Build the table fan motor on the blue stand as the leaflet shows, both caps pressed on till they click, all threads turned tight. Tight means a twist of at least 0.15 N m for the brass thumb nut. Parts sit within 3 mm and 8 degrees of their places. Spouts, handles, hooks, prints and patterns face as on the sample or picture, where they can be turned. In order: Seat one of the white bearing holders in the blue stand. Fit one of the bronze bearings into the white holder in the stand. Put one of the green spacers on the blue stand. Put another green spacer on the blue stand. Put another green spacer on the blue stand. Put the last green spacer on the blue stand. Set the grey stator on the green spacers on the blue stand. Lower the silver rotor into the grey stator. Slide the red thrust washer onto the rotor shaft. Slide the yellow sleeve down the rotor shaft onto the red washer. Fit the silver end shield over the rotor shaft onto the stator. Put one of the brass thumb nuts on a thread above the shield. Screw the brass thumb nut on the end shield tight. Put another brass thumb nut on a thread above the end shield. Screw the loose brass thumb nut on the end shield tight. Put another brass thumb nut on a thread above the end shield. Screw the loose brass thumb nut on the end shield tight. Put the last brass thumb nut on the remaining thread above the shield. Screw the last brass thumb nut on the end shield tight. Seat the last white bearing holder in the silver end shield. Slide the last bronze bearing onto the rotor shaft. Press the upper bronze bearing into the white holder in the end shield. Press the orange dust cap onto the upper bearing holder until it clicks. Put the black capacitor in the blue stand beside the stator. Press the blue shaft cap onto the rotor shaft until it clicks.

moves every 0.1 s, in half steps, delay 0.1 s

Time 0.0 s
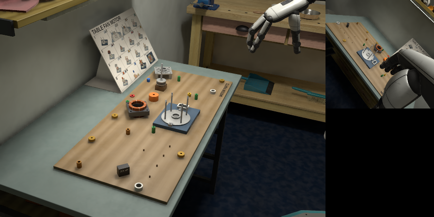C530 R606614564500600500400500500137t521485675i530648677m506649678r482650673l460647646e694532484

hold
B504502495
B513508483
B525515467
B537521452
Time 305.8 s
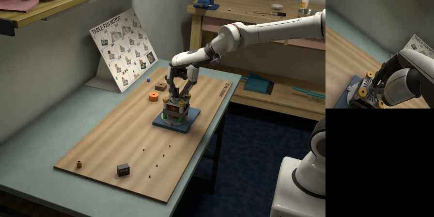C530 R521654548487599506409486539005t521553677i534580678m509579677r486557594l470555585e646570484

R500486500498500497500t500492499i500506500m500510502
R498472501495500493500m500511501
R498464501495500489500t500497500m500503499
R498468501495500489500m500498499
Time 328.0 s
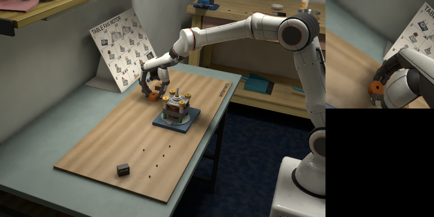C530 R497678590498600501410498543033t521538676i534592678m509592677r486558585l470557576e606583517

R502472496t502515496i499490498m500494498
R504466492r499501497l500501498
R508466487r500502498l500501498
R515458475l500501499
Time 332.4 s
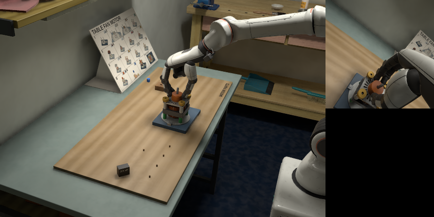C530 R519655548497600503408496539032t521539676i534592678m508592677r485561579l469559572e641570488

R501500502i500501500m500501500
R501500502t500499500i500502500m500502500
Rt500499500i500502500m500502500
Rt500498500i500503500m500503500
Rt500497500i500503500m500503500
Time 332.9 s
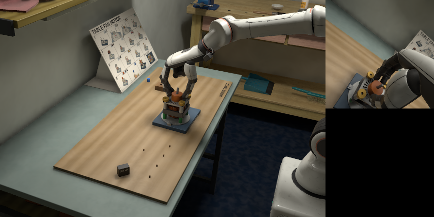C530 R519654548497600502408496539037t521536677i534594678m509594677r485561579l469559572e641570488

hold
Rt500499500i500503500r500499502l500499502
Rt500501500m500501500r501495505l501496504
R502496499m500501500r501499507l500498506
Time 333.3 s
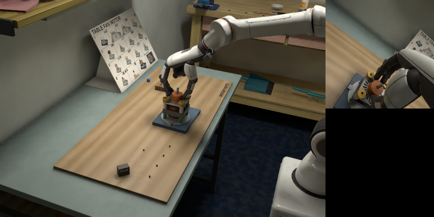C530 R519655548497600503408496539042t521534677i534597678m509597677r485561580l469559572e641570488

R502482499m500501500r500499505l502497506
R499468498t500499500i499501500m500502500r499502507l501499508
R495468493500498500500
R493478483500496500500r500500503l500501504
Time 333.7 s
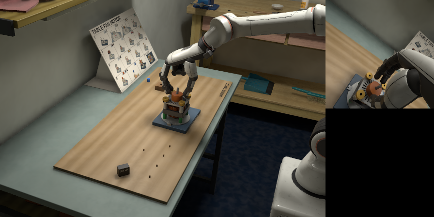C530 R519650548497600503408496539044t521534676i534599678m509599678r486559589l470555582e642570487

R485488467500490500500r500499502l501500502
R475494449498484501500
R464502430500478500500r500499502
R457508416500474500500
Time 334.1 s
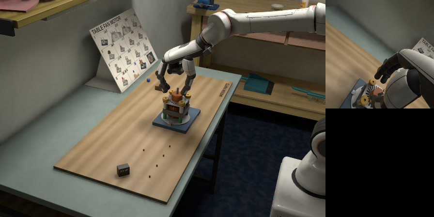C530 R516648541497600502406496533045t521534676i533600678m509599678r486558592l470555585e641570487

R451512407498472501500r500499502
R451514407497472499500
R451516407497472499500
R451518407498472501500
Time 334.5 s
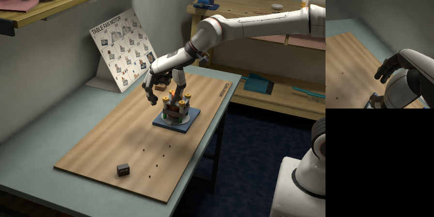C530 R506651522498600502401497513045t521534676i533600678m509599678r486557594l470555585e637570489

R453518406497472502500
R453518406497472502500
R454520408496472501500
R453520406496472501500
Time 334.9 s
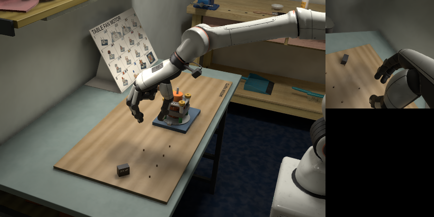C530 R494655499498600502401498489045t521534676i533600678m509599678r486557594l470555585e626571490

R451522407497472502500
R452522409497474502500
R457520416498476501500
R461516422498476501500
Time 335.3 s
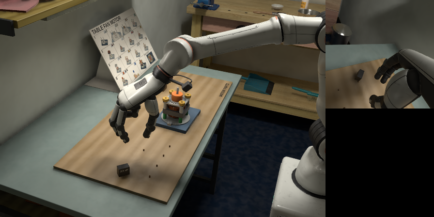C530 R484660482498600500404499471045t521534676i533600678m509599678r486557594l470555585e616574489

R470512443497482502500
R480508463497490502500
R490502482497494502500
hold
